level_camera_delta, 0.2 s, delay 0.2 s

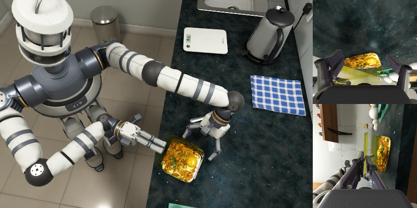R 16 783 288, 90 -3 -44, 2 100 -1, 5. L 163 830 309, -37 87 -33, 66 0 -75, 110. Camera 1766, 0 86 51, 100 0 0

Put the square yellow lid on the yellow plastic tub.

R501506501499500497495 L487504492497507504500
